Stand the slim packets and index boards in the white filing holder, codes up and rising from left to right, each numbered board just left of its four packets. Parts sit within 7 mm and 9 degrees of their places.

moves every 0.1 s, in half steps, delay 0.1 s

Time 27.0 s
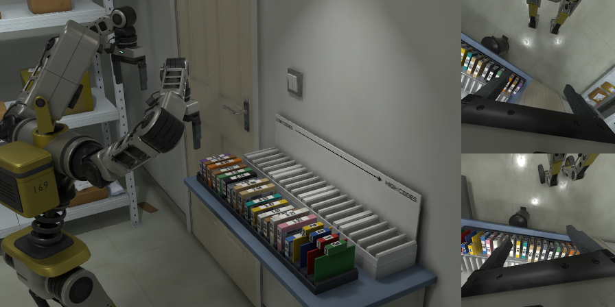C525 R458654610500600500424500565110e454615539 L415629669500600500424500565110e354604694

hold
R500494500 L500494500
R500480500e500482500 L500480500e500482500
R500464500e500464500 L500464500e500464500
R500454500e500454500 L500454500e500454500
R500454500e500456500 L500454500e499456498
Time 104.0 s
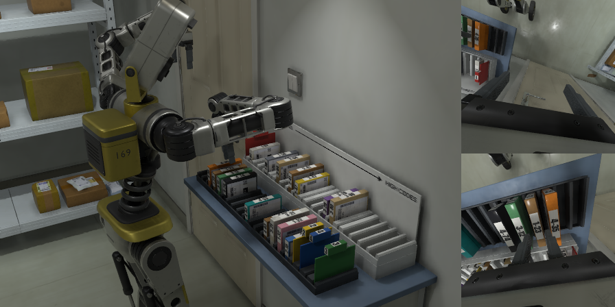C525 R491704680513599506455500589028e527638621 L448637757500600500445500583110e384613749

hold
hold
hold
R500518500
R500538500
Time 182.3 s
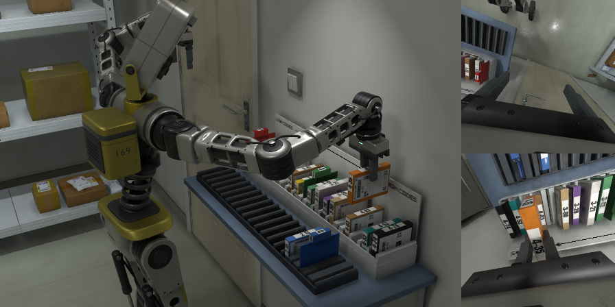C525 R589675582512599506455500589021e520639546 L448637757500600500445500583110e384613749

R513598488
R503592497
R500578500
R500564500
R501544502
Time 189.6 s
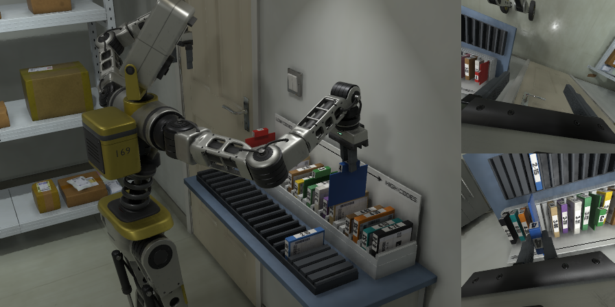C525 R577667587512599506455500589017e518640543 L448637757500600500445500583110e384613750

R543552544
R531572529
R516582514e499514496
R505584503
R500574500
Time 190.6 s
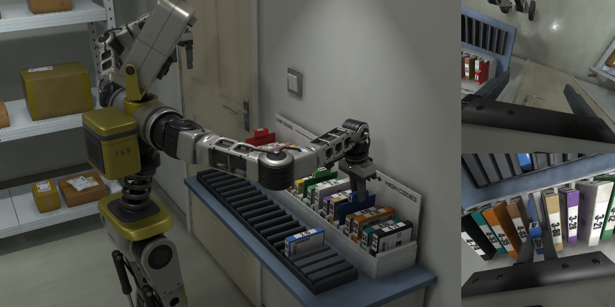C525 R584696595512599506455500589017e521647547 L448637757500600500445500583110e384613750

hold
hold
R499502498500500500514
R499502498500500500508
hold
hold
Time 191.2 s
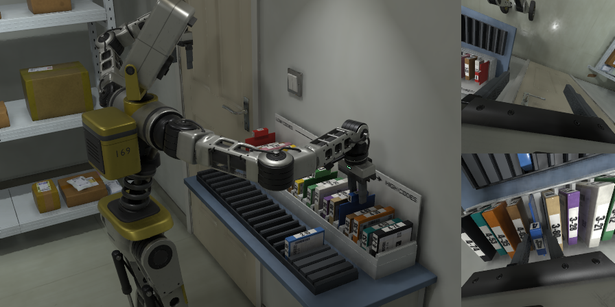C525 R584696594512599506455500589025e520647547 L448637757500600500445500583110e384614750

R500490500
R502472499
R500446500
R496422499
R489418497
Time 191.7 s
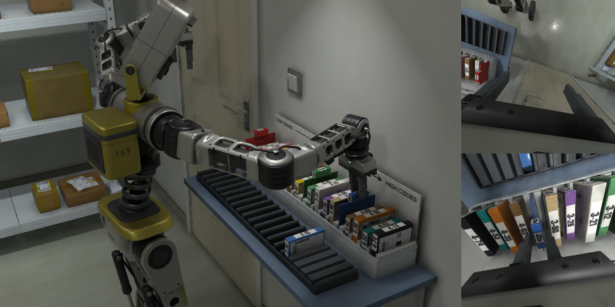C525 R584688594513599506455500589025e521644547 L448637757500600500445500583110e384614750

R479432491
R465462485
R448496477
R434526470500500500503
R427542466
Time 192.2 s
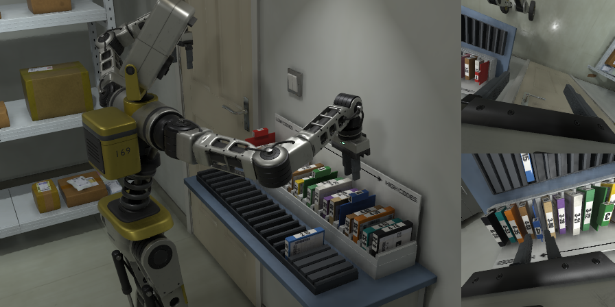C525 R576677591513599506455500589025e517643542 L448637757500600500445500583110e384614750

R420548466
R418550464
R420550464
R422552465e426490456
R432560471
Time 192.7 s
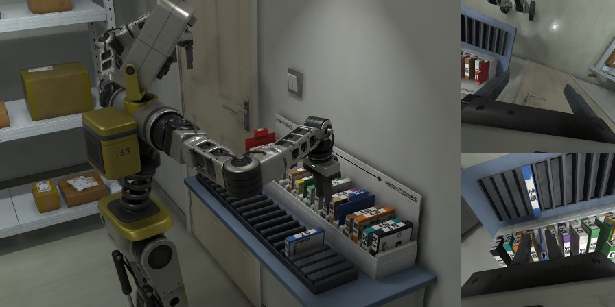C525 R553691580513599506455501589028e494640524 L448637757500600500445500583110e384614750

R451574478
R472574487
R488558495
R498534499
R500514500
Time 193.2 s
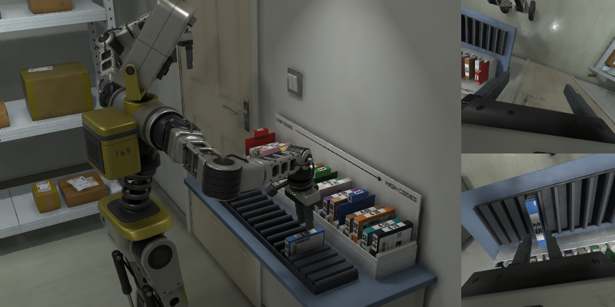C525 R543708576513599506455500589028e488638521 L448637757500600500445500583110e384614750

hold
hold
R499520498
R499536498
R500530500
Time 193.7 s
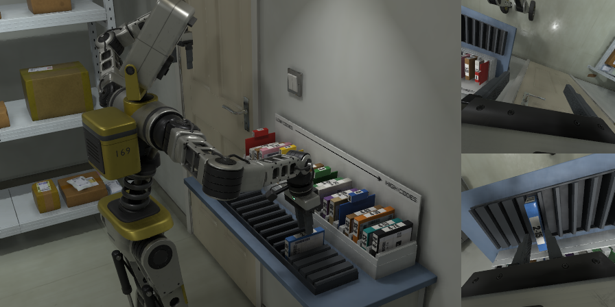C525 R543712576512599506455500589028e489638522 L448637757500600500445500583110e384614750

R500512500
hold
R500500500
R500500500500500500472
hold
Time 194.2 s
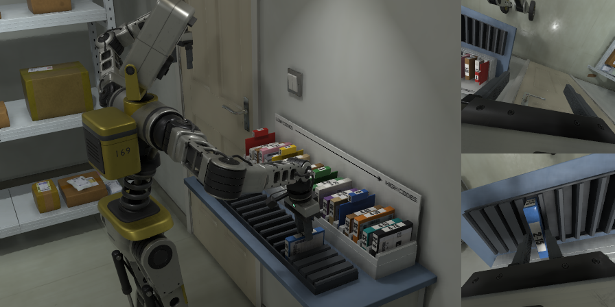C525 R543714576513599506455500589028e490638522 L448637757500600500445500583110e384614750

hold
hold
R500496500
R500480500
R501456502
R500428500
